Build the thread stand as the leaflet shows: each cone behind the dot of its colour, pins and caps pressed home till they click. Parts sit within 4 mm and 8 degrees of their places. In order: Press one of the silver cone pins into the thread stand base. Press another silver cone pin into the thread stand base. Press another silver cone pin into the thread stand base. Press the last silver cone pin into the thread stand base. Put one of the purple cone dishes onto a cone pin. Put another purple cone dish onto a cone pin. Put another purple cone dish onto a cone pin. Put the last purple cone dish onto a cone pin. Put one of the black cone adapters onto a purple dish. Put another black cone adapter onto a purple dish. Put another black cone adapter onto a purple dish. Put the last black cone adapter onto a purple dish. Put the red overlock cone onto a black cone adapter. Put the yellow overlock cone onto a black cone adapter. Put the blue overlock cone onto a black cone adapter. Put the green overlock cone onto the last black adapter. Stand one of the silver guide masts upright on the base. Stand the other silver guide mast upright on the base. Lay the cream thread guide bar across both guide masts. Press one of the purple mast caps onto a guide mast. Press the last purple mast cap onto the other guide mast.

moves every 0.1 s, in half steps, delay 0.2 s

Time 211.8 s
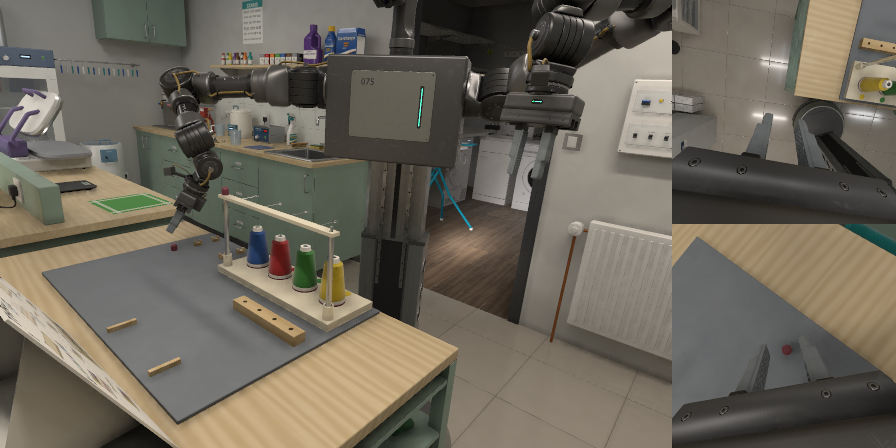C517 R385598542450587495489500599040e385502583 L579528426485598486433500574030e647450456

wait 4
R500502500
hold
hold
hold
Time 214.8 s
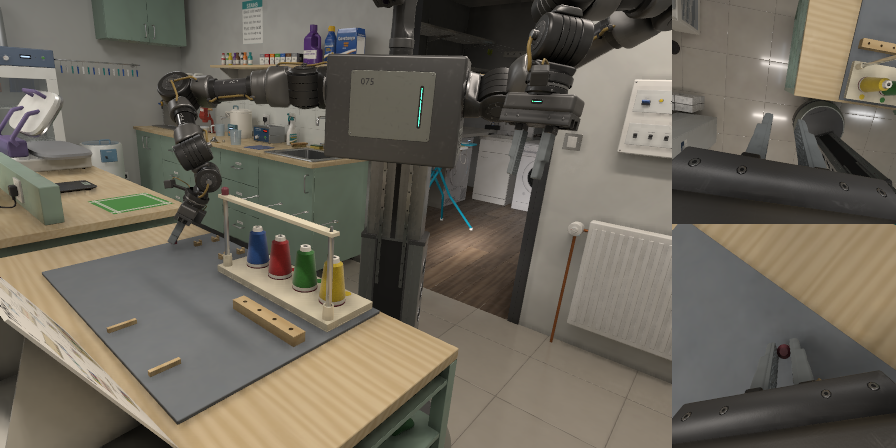C517 R386603540451587494488500599017e384504581 L579528426485598486433500574030e647450456

R504468484
R506468481500498500500
R512460473500496500500
R518454462500494500500e496464436
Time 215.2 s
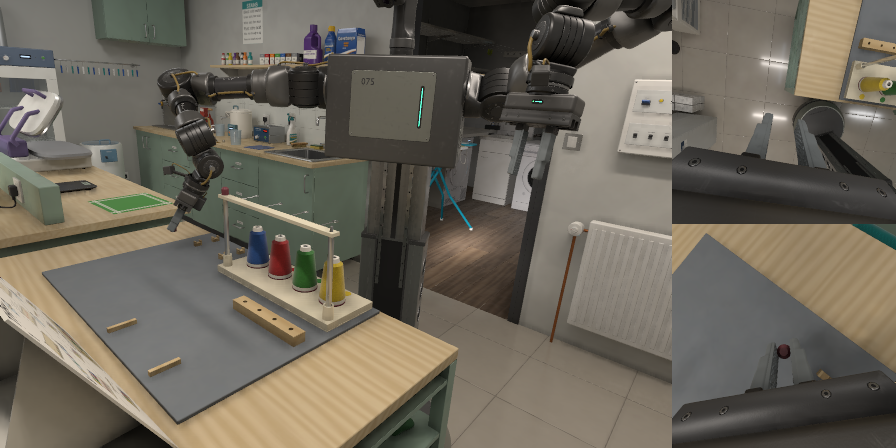C517 R387595537451587493486500599017e384502579 L579528426485598486433500574030e647450456

R522450455501494501500e496442412
R522444449501494501500e501428401 Le500500500
R531442436501492501500e509420392
R536442428501488501500e522426384
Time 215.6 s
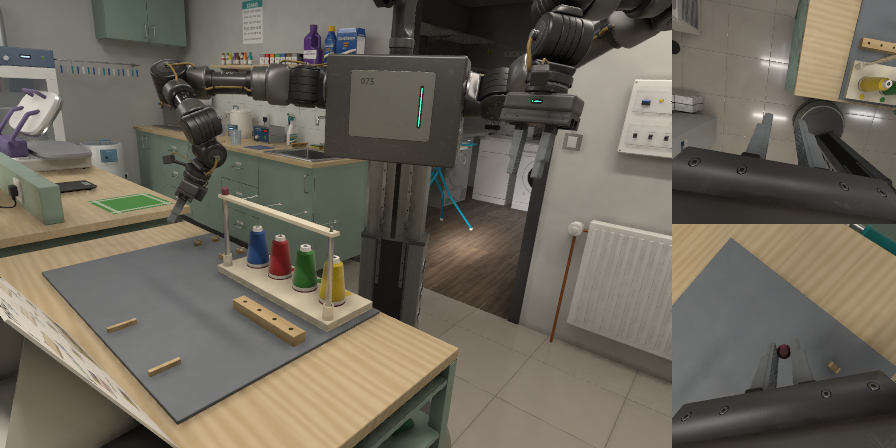C517 R391584528451587490482501598017e383493564 L579528426484598486433500574030e647449456

R546438414500486500500e537418374
R551448411501486499500e546420382
R556454410501486499500e552432393
R560458411500484500500e558436401
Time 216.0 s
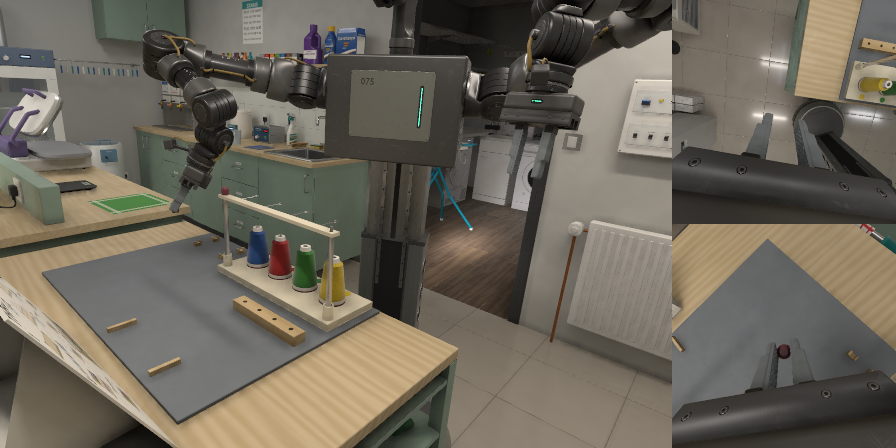C517 R400573512452587487473500596017e390477540 L579528426485598486433500574030e647450456

R564462409500482500500e569436404
R567464412500482500500e570442415
R570468415499482499500
R573470418499482499500
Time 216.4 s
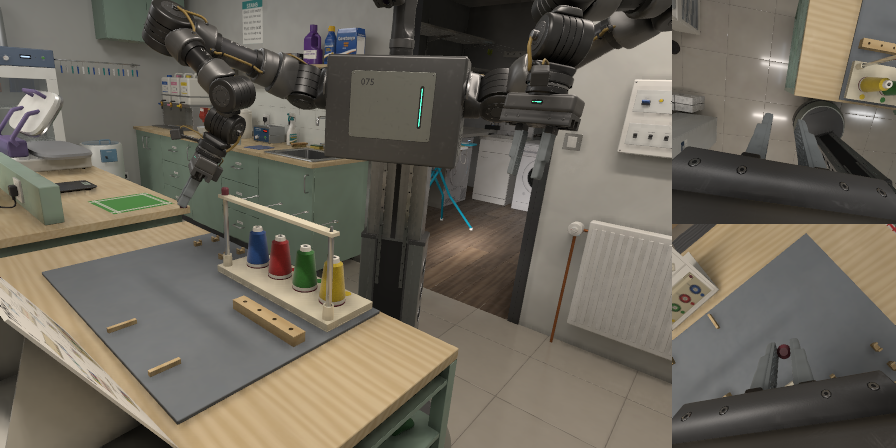C517 R413565494453586481462499593017e403464520 L579528426485598486433500574030e647450456

R577474419500480500500
R582478423500480500500
R586480427500480500500e571480443
R589482432499480499500e571480449
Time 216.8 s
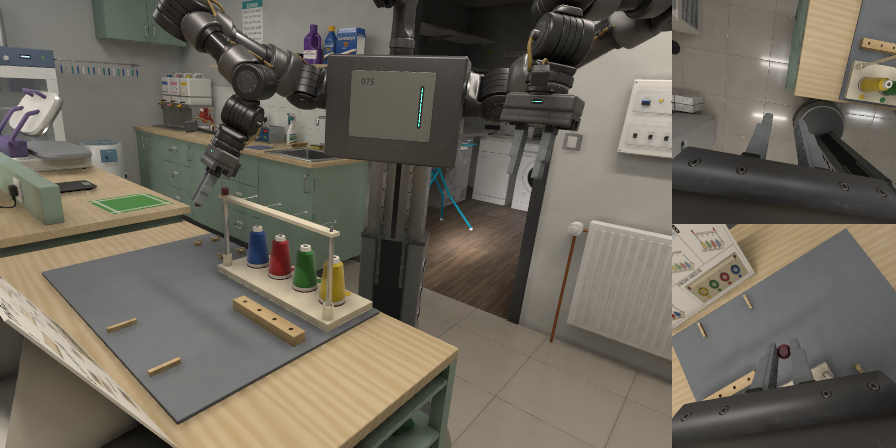C517 R428559477456587475450500587017e417459507 L579528426485598486433500574030e647450456

R593482436499480499500e573484453
R597486442500478500500e574488454
R601488446500478500500e579492456
R604490452500478500500e578494460
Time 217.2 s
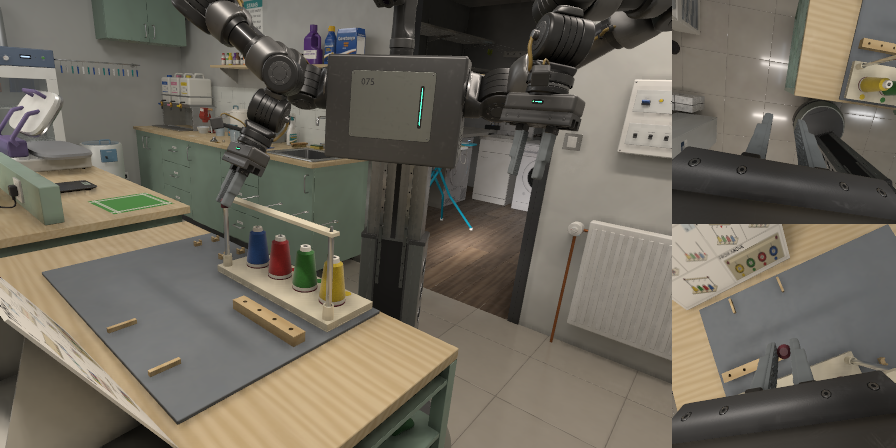C517 R447556464460587469438500578017e432455496 L579528426485598486433500574030e647450456

R607492460499478499500e588486466
R609494467499478499500e598476473
R614494474500478500500e598480476
R611496482500480500500e590494479
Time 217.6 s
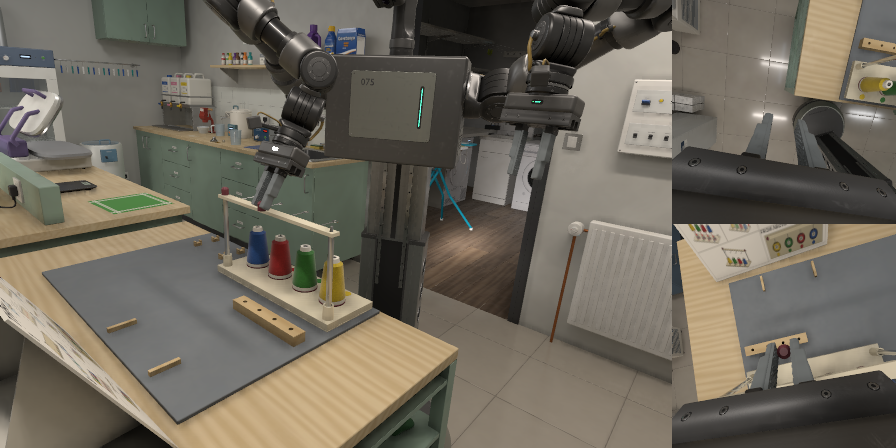C517 R469554455466586463427500568017e451452489 L579528426485598486433500574030e647450456

R601500487500482500500e576500483
R583502492499484499500e563502487
R557502498501488499500
R533500500
